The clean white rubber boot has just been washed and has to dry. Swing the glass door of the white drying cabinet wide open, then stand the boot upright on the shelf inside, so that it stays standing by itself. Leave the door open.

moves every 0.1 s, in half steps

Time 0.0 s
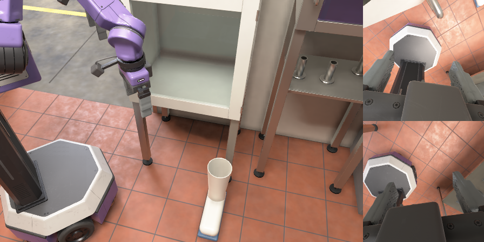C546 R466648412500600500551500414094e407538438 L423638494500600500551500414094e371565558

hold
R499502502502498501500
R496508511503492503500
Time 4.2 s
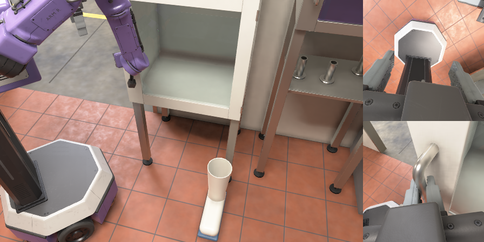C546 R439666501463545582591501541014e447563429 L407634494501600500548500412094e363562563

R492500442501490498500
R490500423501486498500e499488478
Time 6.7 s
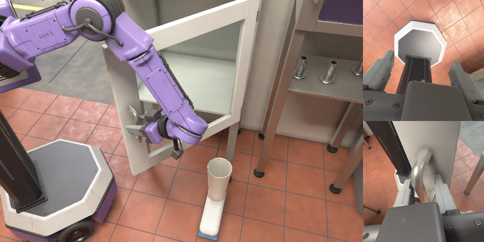C546 R461666409423544546551500586036e455574402 L407634494501600500548500412094e363563563

R536464468503514503500
R540452456504526506500
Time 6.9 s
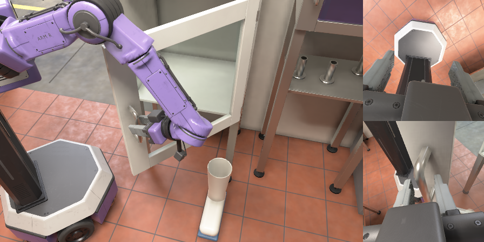C546 R464662406425543550555500583036e455574399 L407634494501600500548500412094e363563563

R531448458508536509500
R514450465509540511509e475486435
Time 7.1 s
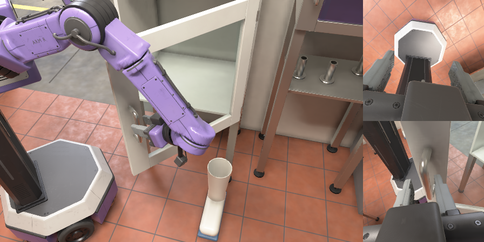C546 R467658402430540559564500577039e453574392 L407634493501600500548500412094e363563563

R499456477509544511500e472480444
R491460484509544509511e470474452
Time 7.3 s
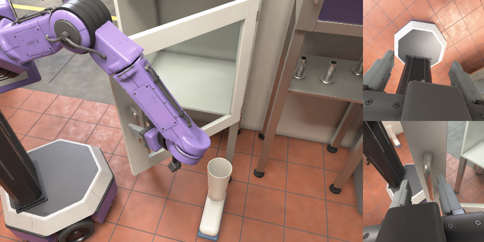C546 R467654400437537569574500568055e451572388 L407634493501600500548500412094e363563563

R485464489511544510500e466472455
R482468490512544508510
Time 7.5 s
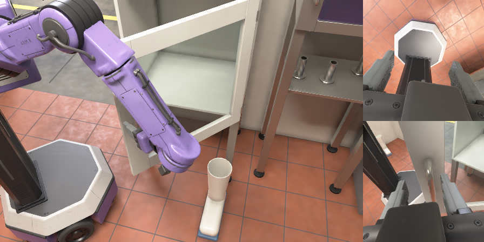C546 R465651399446533577582500557065e448569384 L407634494501600500548500412094e363562563

R479470493512544508500
R478472497513544506511
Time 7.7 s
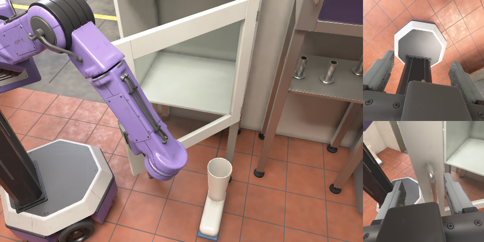C546 R464648399456529585589500546076e445567380 L407634493501600500548500412094e363562563

R477472501513544506500
R477474501513544504510
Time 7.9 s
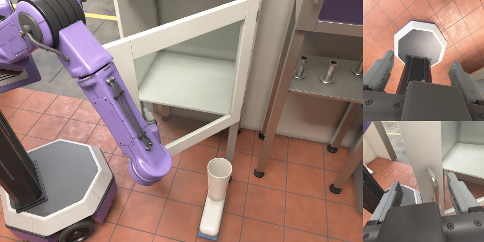C546 R461646399468525591594500533086e442564378 L407634493501600500548500412094e363562563

R476474503511544504500
R477476505512544502505e472472495
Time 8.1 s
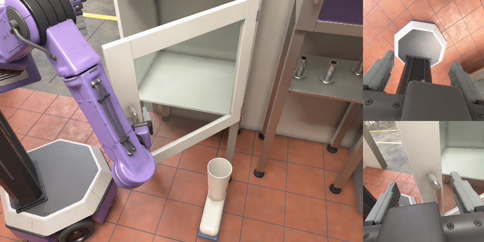C546 R459644399480521596598500520092e439561377 L407634493501600500548500412094e363562563

R476476509514544503500e481474506
R477478513515544501500e491478514
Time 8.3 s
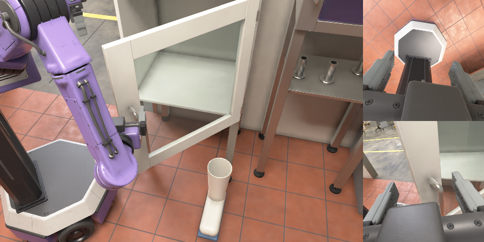C546 R457642400493517598600500507092e437559377 L407634493501600500548500412094e363563563

R477478518515542501500e496480520
R478480522513542500500e497482522
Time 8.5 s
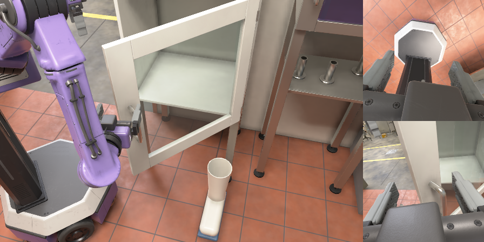C546 R455640401506513599600500494092e436557378 L407634493501600500548500412094e363562563

R481480532513542498500e492482518
R486482542513542498500e487480513
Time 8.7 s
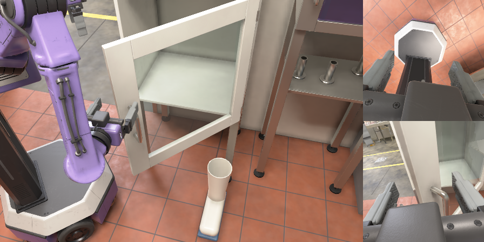C546 R454638404519509598598500481092e436556380 L407634493501600500548500412094e363563563

R494484557511538497500e489482513
R501488566509530499500e499486523
